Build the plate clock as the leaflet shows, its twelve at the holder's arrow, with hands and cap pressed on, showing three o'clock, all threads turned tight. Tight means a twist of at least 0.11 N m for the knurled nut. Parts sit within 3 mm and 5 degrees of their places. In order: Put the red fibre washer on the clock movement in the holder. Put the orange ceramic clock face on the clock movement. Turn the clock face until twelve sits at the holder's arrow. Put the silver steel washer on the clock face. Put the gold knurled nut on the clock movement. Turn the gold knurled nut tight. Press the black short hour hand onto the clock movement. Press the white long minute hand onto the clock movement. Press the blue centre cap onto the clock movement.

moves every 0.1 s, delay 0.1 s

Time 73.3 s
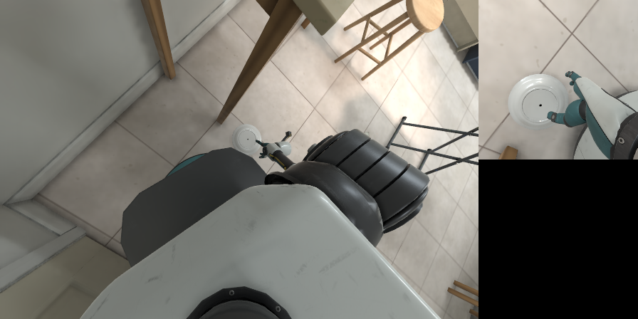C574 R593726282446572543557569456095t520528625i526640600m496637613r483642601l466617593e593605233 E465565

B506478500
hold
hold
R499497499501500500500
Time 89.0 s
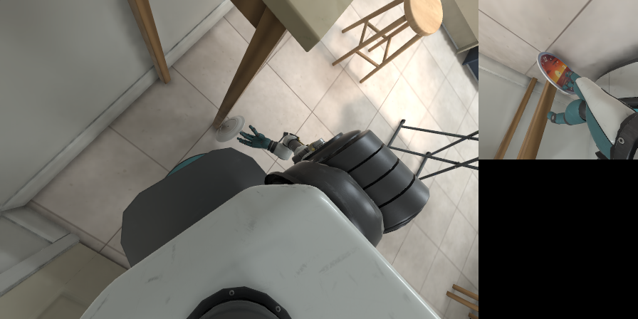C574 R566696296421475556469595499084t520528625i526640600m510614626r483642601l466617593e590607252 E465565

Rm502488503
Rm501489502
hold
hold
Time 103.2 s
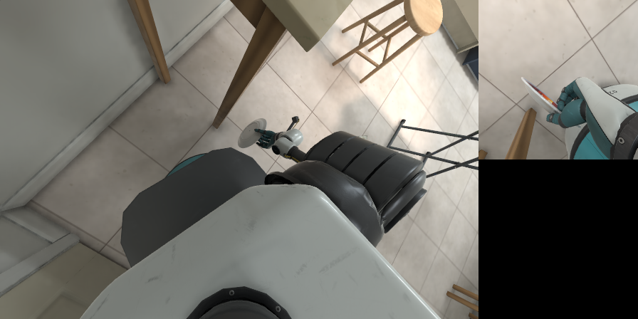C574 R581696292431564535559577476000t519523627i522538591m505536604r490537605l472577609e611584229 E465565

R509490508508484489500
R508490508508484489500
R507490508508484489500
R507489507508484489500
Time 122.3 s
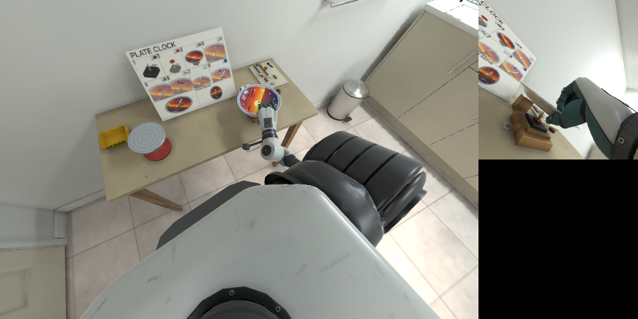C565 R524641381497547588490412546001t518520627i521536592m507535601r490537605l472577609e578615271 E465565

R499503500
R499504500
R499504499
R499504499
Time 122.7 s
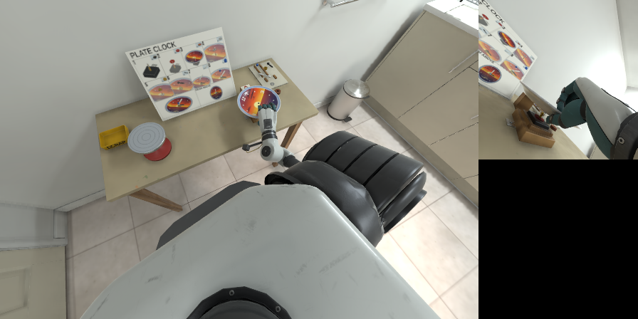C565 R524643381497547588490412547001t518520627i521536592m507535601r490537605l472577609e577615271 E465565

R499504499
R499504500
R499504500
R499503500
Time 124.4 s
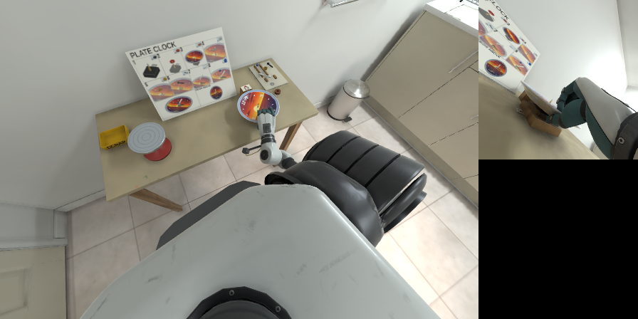C565 R524650381497547588490412546000t518521627i521537592m506535601r490537605l472577609e574617272 E465565

Rt502532492i500495498m499500498r500502502
Rt497494498i500502508m498512513r498520513
Rt497481496i499514514m497517515r499520513
Rt498480496i498514514m498518515r499521511
R499499500499500500500t500486497i498517513m498521512r499521506
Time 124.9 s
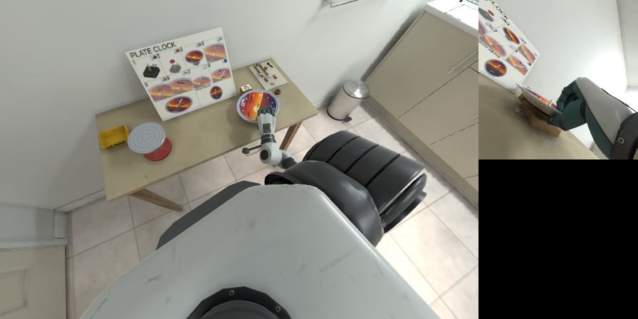C565 R524649381497547588490412546018t516512625i521543602m504548614r488555617l472577609e574617272 E465565

Rt498497499i499517511m499523510
Rt498502500i501511508
Rt498506501i501506506m501509503
Rt500507501i501502505
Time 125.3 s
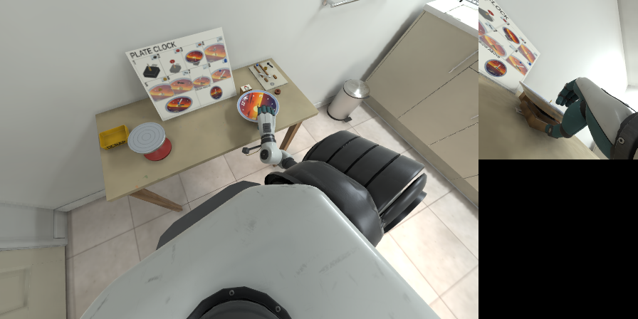C565 R524649381496547588491412547047t514505624i520561614m503572625r487572622l472577609e574617272 E465565

Ri500502505
Rt500504500i500504504
Rt500502500i500506504
Ri501506504
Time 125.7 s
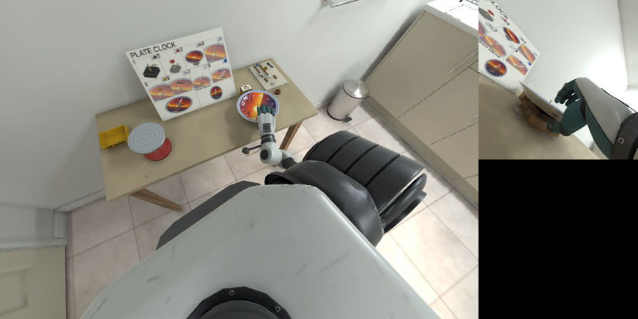C565 R524650381497547588491412547042t514511624i520566621m504572625r487573622l472577609e574617272 E465565

Ri501506504
Ri500505503
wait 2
R498500500i500501500
hold
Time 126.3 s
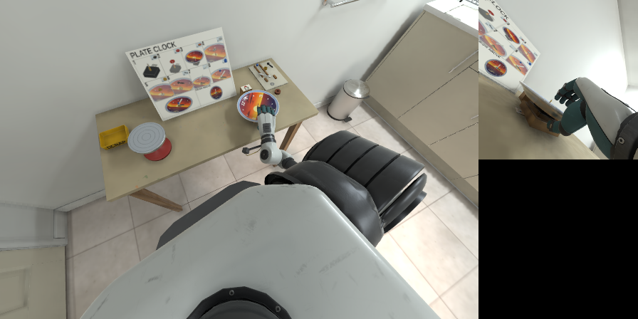C565 R524650381497547588491412547046t514512624i521573625m504572625r487573622l472577609e574617272 E465565

hold
R499498500
hold
R500498494
R502498484
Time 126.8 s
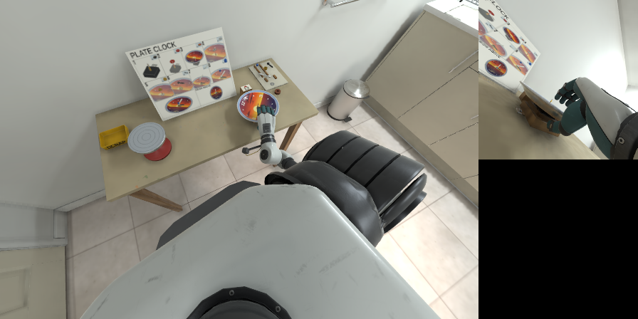C565 R524650381496547588491412547046t514512624i521574625m504572625r487573622l472577609e574617271 E465565

R504497474
R506497469
R506490472498498501500
R505478479493495502500
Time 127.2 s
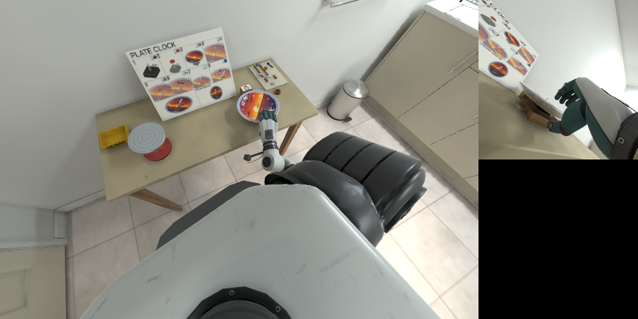C565 R526648370496548588491413548046t514512624i521574625m504572625r487573622l472577609e579614264 E465565

R503469491487493502500
R501469502482493501500
R499474512480494500500
R498483517480497499500
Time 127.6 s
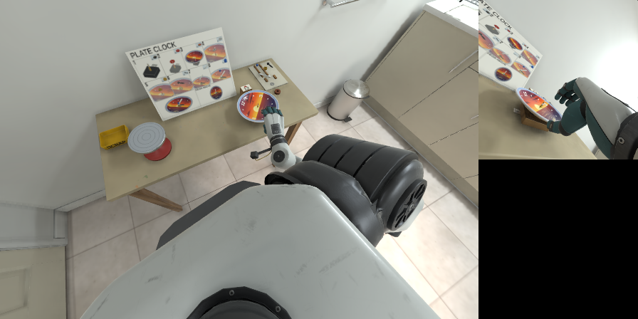C565 R527638369487566574487425564046t514512624i521574625m504572625r487573622l472577609e593602268 E465565

R497491521480499497500
R497496520482500497500
R497497516486500497500
R499499510491501498500
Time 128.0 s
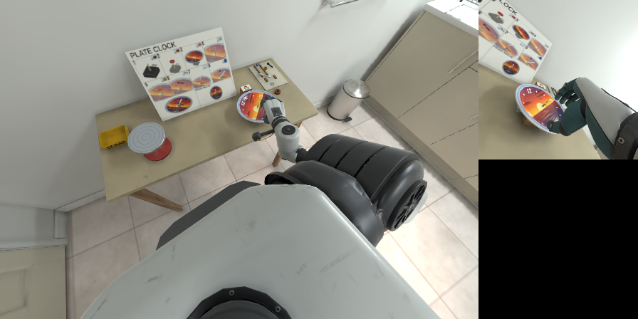C565 R526636375488582556484443581046t514512624i521574625m504572625r487573622l472577609e594600275 E465565

R499500505495501498500
hold
hold
hold
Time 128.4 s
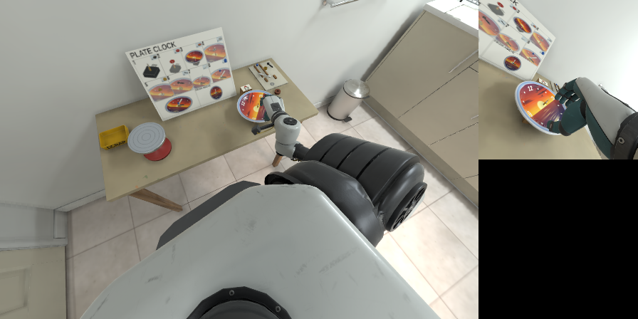C565 R526637376490585552483447583046t514512624i521574625m504572625r487573622l472577609e593601276 E465565

R497500509495496498500t501480500i494527500m501473472r502470474l505470486
R496501517490492497500t501476499i494531499m502472451r502468448l507460460
R495501521488490496500i495527497m502479458r503475449l506469453
R495501519489491496500m501495475r501494472l502490468
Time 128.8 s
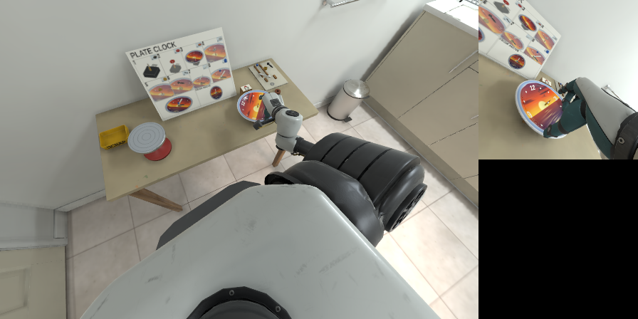C565 R526637381489590542475456586067t515491624i515602625m506544583r490540576l479538574e595597284 E465565

R495501517490491495500i500503499m500499492r500500495l500500489
R495501517490491495500r500500498l500500498
R495502519488489494500m500500498r500501497l500500498
R494503522486486493500
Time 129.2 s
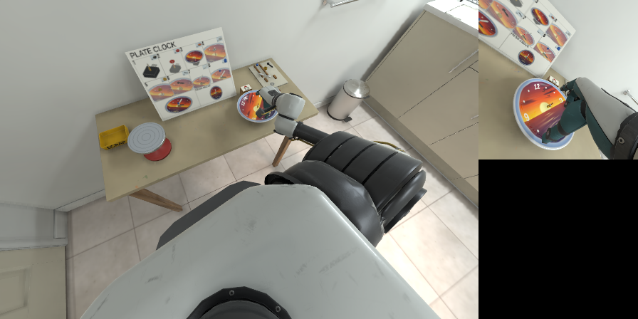C565 R524639388490596527461471587071t515488623i515606624m506543575r490540568l479538563e593595294 E465565

R494505523484483492500r500500498l501500498
R494505521484481492500
R494504516487482493500l500500499
R494502510491485494500
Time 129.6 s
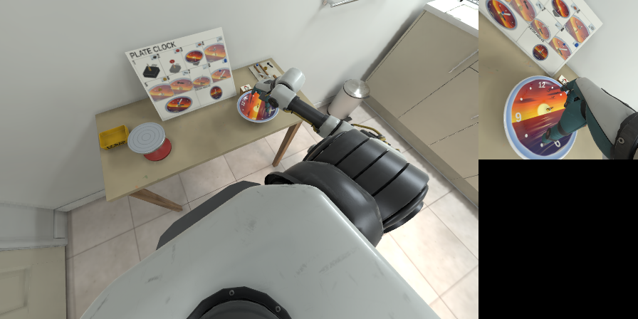C565 R523641395497600505439494579071t515488623i515606624m506543575r490540566l479538561e583598306 E465565

R496501505495491496500l500501499
hold
hold
R500499498500500500500
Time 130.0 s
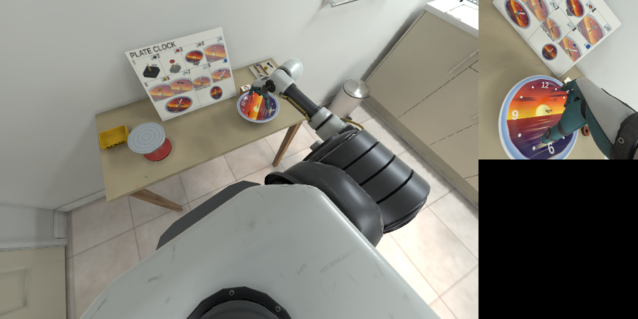C565 R522642396500600501433500574071t515488623i515606624m506543575r490540566l479539560e578600309 E465565

hold
hold
hold
hold
R499498499
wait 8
R499507498
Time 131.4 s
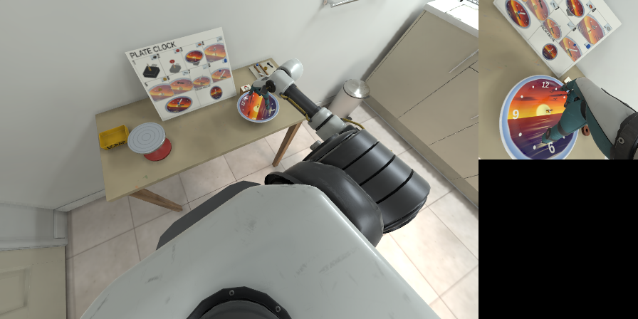C565 R522642396500600501433500574071t515488623i515606624m506543575r490540566l479539560e578600309 E465565

R499516498
R499520498
R500516499
R500511499
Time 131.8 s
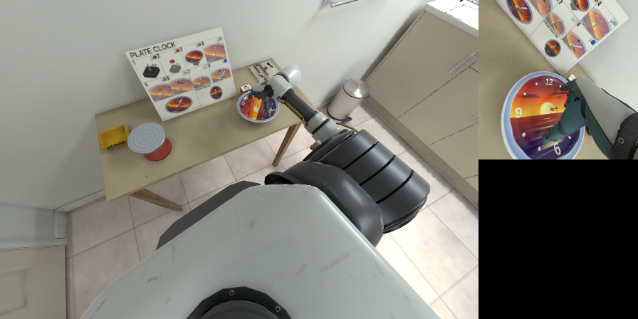C565 R522649396500600500433500574071t515488623i515606624m506543575r490540566l479539560e575603307 E465565

R500507499
R499503499
R499502499500501500500
R499501499500505500500
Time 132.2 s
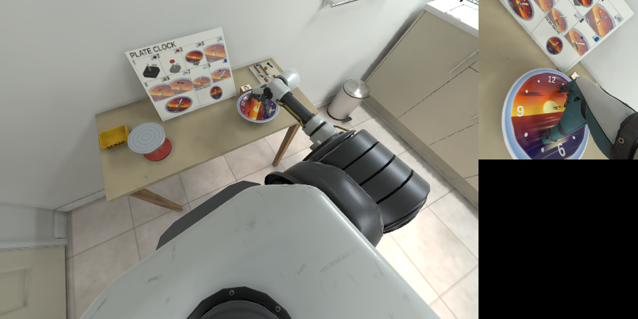C565 R522651396500600501433500574072t515488623i515606624m506543575r490540566l479539560e574605307 E465565

R500500499500511500500
R500500499500520500500
R499501499500526500500
R498501499500530500500t501501500
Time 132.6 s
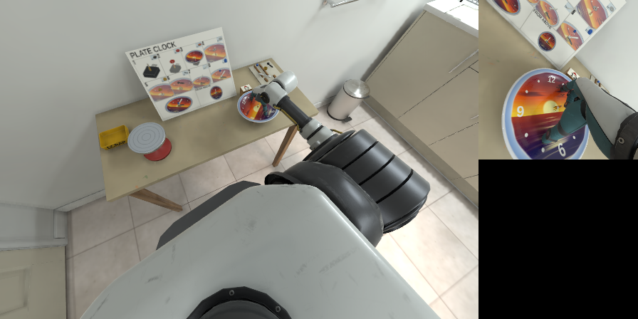C565 R522651396500600501451499587072t514487623i515606624m506543575r490540566l479539560e571608304 E465565

R499500499500531500500
R499500499500532500500t502501500
R499500499500531500500
R499500499500525500500
